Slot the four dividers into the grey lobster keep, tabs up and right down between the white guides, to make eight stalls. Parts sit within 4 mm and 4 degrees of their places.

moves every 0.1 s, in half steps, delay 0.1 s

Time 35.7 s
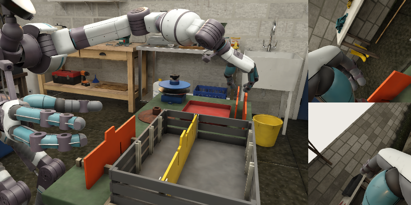C519 R468537342600500504504488401119t521486652i530630654m506630655e333624371 L588560484521589541407505536028t521466653i534418655m509418655e480502562

L566510579503502500500e502518518
L564518577e503520514
L554524562
L541530546
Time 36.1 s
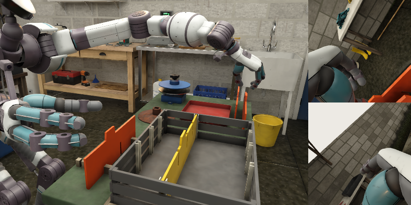C519 R468537342600500504504488401119t521486652i530630654m506630655e333624371 L601563500520588542407504537028t521466653i534418655m509418655e481506564

L524534527
L510528513
L503518503
hold
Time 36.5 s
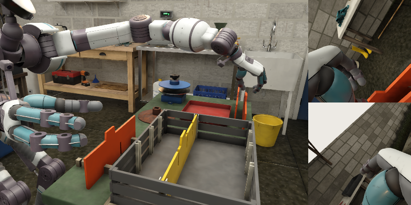C519 R468537342600500504504488401119t521486652i530630654m506630655e333624371 L604569504521588542407504537028t521466653i534418655m509418655e481510565

hold
hold
L496508501t500497500i500504500m500504500
L493518501t500496500i500506500m500505500
L494530503i500506500m500505500
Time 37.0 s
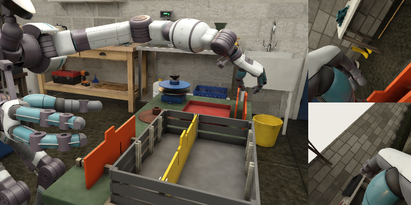C519 R468537342600500504504488401119t521486652i530630654m506630655e333624371 L604570504521588542407504537025t521465653i534420655m509420655e481511566

L497538503t500497501i500506500m500505500
L499538501t500497501i500506500m500505500e504510499
L499532499t500496500i500506500m500505500e503506497
L500518497500500500500t500494500i500507500m500505500
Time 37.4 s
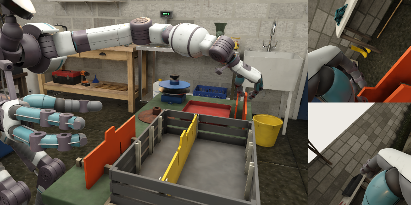C519 R468537342600500504504488401119t521486652i530630654m506630655e333623371 L603578504521588542407504537014t522461654i534428655m509426655e482513566

L499512499t500494500i500507500m500505500
L500502500t500494500m500505500
Lt500499500i500502499m500505500
Lt501491497i499506497m500503498
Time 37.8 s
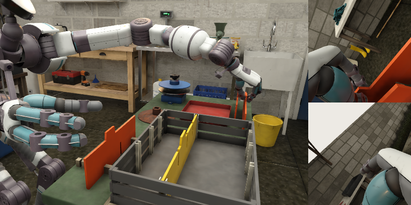C519 R468537342600500504504488401119t521486652i530630654m506630655e333624371 L603580504521588542407504537004t522456654i534433656m509432655e482514566

Lt502482494i498510496m500506496
Lt502474490i497513495m499508494
Lt502476491
Li496514495m499509496
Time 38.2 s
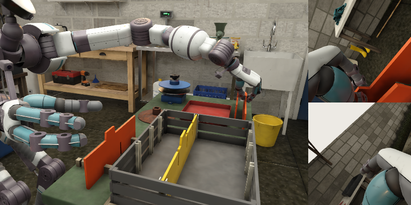C519 R468537342600500504504488401119t521486652i530630654m506630655e333624371 L603580504521588542407504537001t522455653i535434655m509433654e482514566

hold
hold
hold
L500492500
L500482500
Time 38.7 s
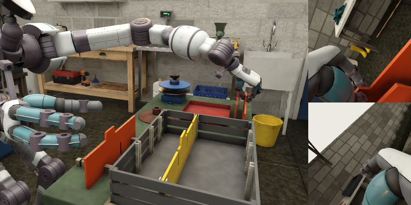C519 R468537342600500504504488401119t521486652i530630654m506630655e333624371 L603580504521588542407504537000t521455653i534434655m509434654e482514566

L500466500
L500452500
L499430499e496468496
L499416499e494462494
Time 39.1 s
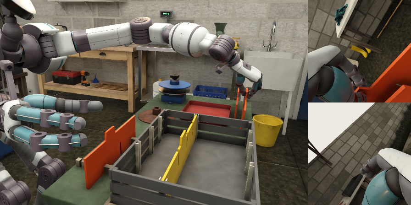C519 R468537342600500504504488401119t521486652i530630654m506630655e333624371 L603572504521588542407504537000t521455653i534435655m509433654e481510566

L499404499e494464494
L500406500e491466494
L500418500e493466490
L500434500
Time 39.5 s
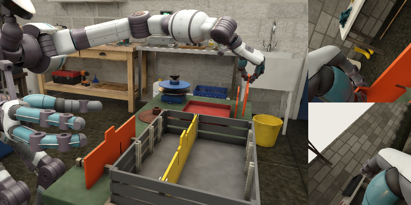C519 R468537342600500504504488401119t521486652i530630654m506630655e333624371 L603553504521588542407504537000t521455653i534435655m509433654e479502565

L500462500
L500484500
hold
hold
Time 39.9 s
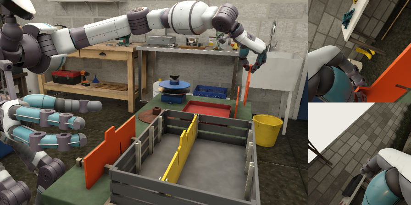C519 R468537342600500504504488401119t521486652i530630654m506630655e333624371 L603546504521588542407504537000t521455653i534435655m509433654e479500564

L497482497
L493466490500504500500t504476491
L477458472500514500500
L461466454501524499500e492478517
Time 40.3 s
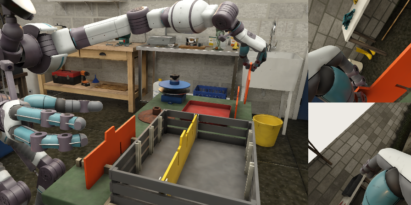C519 R468537342600500504504488401119t521486652i530630654m506630655e333624371 L603543503521588542407504538000t521455653i534435655m509433654e479499564

L447478437501532499500
L440492427500536500500
L439502423500538500500e493502527
L439502423499540499500e495498523
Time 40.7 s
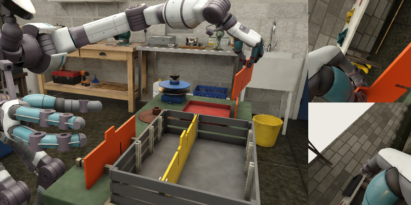C519 R467537342600500504504488401119t521486652i530630654m506630655e333624371 L591538489532587536420505560000t521455653i534435655m509433654e477497570

L439502423499540499500e496500518
L439500423500538500500e499506510
L437502421499540501500e500506506
L439502420499540501500e500506503
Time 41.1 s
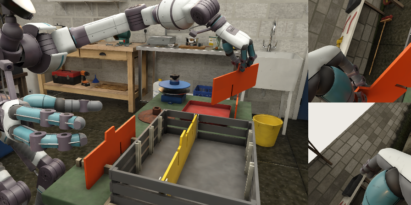C519 R468537342600500504504488401119t521486652i530630654m506630655e333624371 L579538472543587526440505580000t521455653i534435655m509433654e476497573

L440500424499540499500e503508500
L440502424499540499500e506512494
L439502423497540500500e506512491
L440504421499540501500e507512484
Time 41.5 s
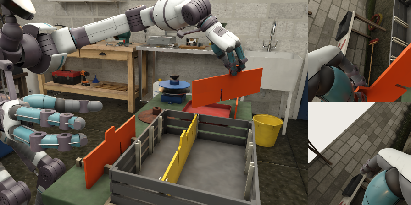C519 R468537342600500504504488401119t521486652i530630654m506630655e333624371 L568539457549586514462506592000t521455653i534435655m509433654e476498573

L441502423499540501500e510514479
L440502421497540500500e511520477
L440502424497540500500e511520474
L441502423499540499500e512522467
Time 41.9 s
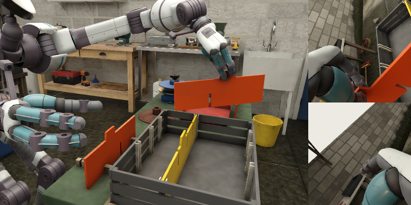C519 R468537342600500504504488401119t521486652i530630654m506630655e333624371 L553539438551586497494507600000t521455653i534435655m509433654e479502567

L441500423499540499500e514522460
L443502424499538501500e514528457
L450504434499534501500e512528459
L459508445499528501500e510524465
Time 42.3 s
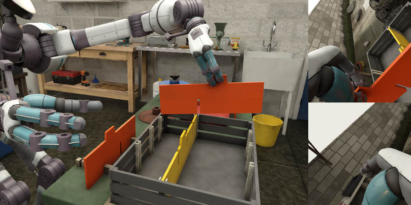C519 R468537342600500504504488401119t521486652i530630654m506630655e333624371 L542539423550585484519508598000t521455653i534435655m509433654e481505561

L473518462497520500500e508522474
L481524476497512500500e507520484
L493528490500506500500e504516493
L497516497
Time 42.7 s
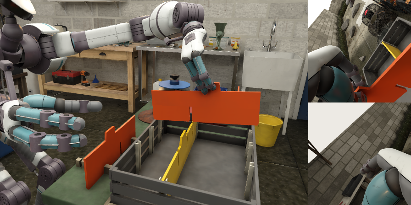C519 R468537342600500504504488401119t521486652i530630654m506630655e333624371 L535544414546585476534508594000t521455653i534435655m509433654e483510556

hold
hold
L500498500
hold
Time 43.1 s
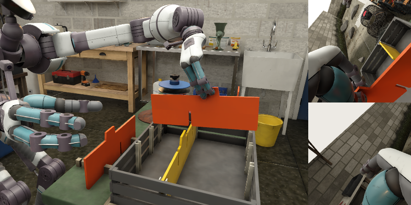C519 R468537342600500504504488401119t521486652i530630654m506630655e333624371 L535546413546585475535508593000t521455653i534435655m509433654e483511555

L499500499
L496504496499500501500
L493508496
L491510494499502501500
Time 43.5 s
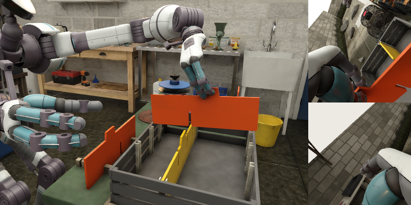C519 R468537342600500504504488401119t521486652i530630654m506630655e333624371 L535547413546585475535509593000t521455653i534435655m509433654e483512555

L493506496
L496504496
hold
hold
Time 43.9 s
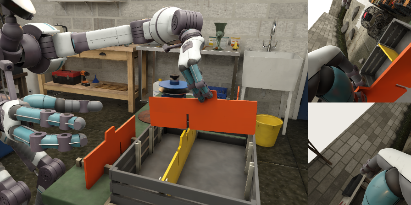C519 R468537342600500504504488401119t521486652i530630654m506630655e333624371 L533548412545585474535509593000t521455653i534435655m509433654e483513555

hold
L500502503501500501500
L500508503
L499514501
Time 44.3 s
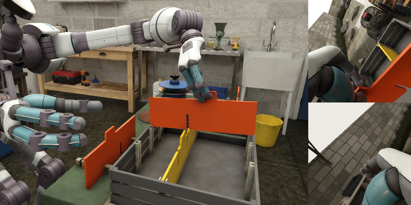C519 R468537342600500504504488401119t521486652i530630654m506630655e333624371 L533549412545586475535509593000t521455653i534435655m509433654e483513555

L499518501500498500500
L499520501
L497522500500500503500
L500526500503500506500e501510496
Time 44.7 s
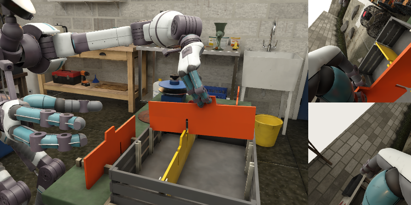C519 R468537342600500504504488401119t521486652i530630654m506630655e333624371 L533553412545586475534509593000t521455653i534435655m509433654e483514555

L504528499504500507500e501506490
L504528499503500508500e503512489
L506526497501500507500e503512489
L503514497e501506493
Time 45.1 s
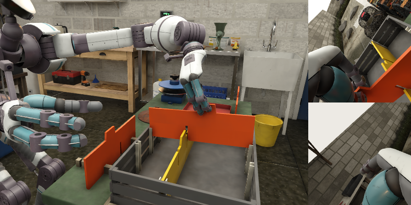C519 R468537342600500504504488401119t521486652i530630654m506630655e333623371 L534560412540589477534509594000t521455653i534435655m509433654e484517553

Lt505476491i496514494
hold
hold
hold
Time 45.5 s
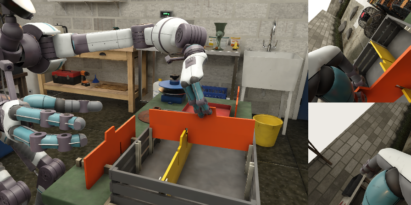C519 R468537342600500504504488401119t521486652i530630654m506630655e333624371 L534560412540589477534509594000t521455653i533435655m509433654e484518553

hold
L501516501501500504500
L501536501501500507500
L500552500
L500558500501500504500
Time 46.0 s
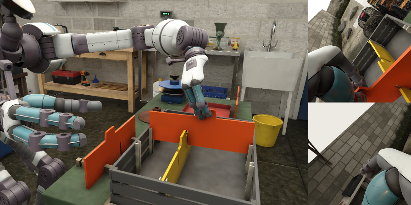C519 R468537342600500504504488401119t521486652i530630654m506630655e333624371 L535565412537590477534510594000t521455653i533435655m509433654e485522552

L497556500e503524497
L497552500e501516499
L497540500
L500526500
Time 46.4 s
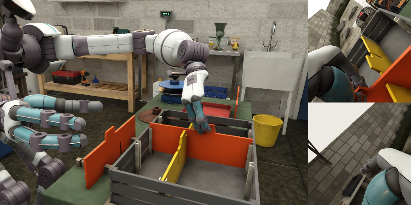C519 R468537342600500504504488401119t521486652i530630654m506630655e333624371 L535576412536590478534510594000t521455653i533435655m509433654e485526552

L500514500501500501500
hold
hold
Lt504482494i498511496m499506497
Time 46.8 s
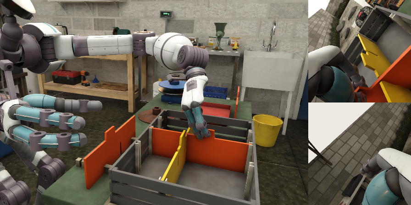C519 R467537342600500504504488401119t521486652i530630654m506630655e333624371 L535578412536591478534509594000t521455653i533435655m509433654e485527551

L500502500t501494498i500504499m500502499
L500500500t500501500i500499500m501500500
L500494500m500499500
L500476500i499499500
L501452504t500500499i499499500m499499500
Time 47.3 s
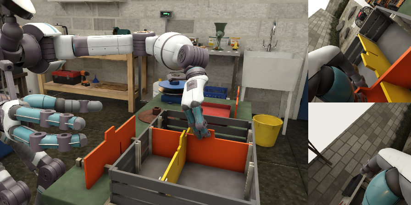C519 R468537342600500504504488401119t521486652i530630654m506630655e333624371 L535578412536591478534509594004t521457654i533433656m509432654e485527551

L507424515497496503500t500502500i499497500m500497500e496468516
L519412532494488506500t500507500i500491499m500493500e495462528
L537434556493476513500t500509500i501486500m500490500e493472544
L552470579492468520500t500510500i501488499m500489500e492490559
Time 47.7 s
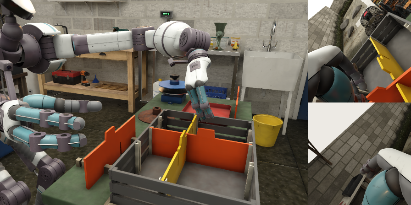C519 R467536342600500504504488401119t521486652i530630654m506630655e333624371 L539561418534592478525514596017t521462653i533424655m509425654e484520557

L562496591489464523500t500505500e489498571
L563500593487464521500
L562498591487464518500t501499500
L560502593486464517500e485504567
